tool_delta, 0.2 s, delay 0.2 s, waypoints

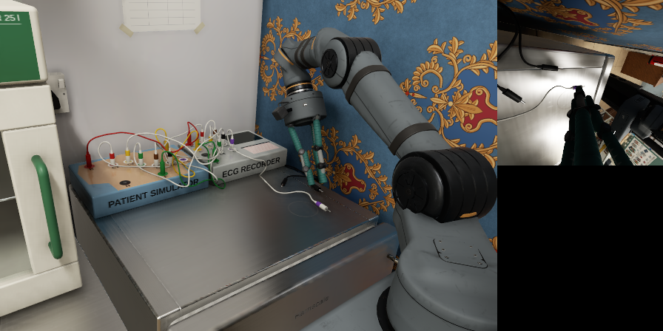R 184 388 805, 24 85 -46, 96 -26 2, 20. Camera 451, 2 41 91, 100 -5 0

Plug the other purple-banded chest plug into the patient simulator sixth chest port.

R501494538482483491501
